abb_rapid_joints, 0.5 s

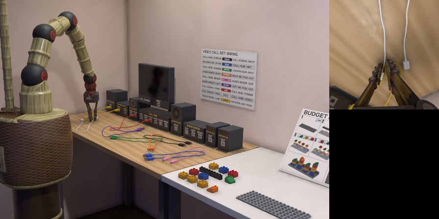R joints -27 26 36 91 14 17 -32, 552 293 824, 14 15 -98, -72 69 0, 14. Torso joints 245. Base. Camera -859 -1937 1451, 66 72 -21, 74 -68 0
MoveAbsJ [-27.5,26.0,35.6,91.0,13.7,16.6,-31.8], vmax, fine, tool0;
g_MoveTo 13.6;
Set_torso [245.0];
Set_base [0.0,0.0,0.0];

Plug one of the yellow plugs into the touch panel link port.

MoveAbsJ [-27.6,17.2,31.9,97.3,6.1,22.0,-18.1], vmax, fine, tool0;
g_MoveTo 0.3;
Set_base [0.1,0.0,0.0];
